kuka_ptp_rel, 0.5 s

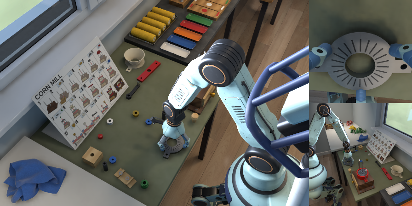R joints 27 19 134 16 18 93, 279 -157 16, 0 0 -100, -70 -71 0, 92, tips 0 -54 146, 46 27 147, -48 29 147. Torso joints 188. Base. Camera 277 570 1190, 7 -62 -78, -99 -11 0

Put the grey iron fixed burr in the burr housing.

PTP_REL {A1 10.67, A2 -12.51, A3 0.42, A4 -2.90, A5 13.22, A6 -5.32}
GRIP(77.1)
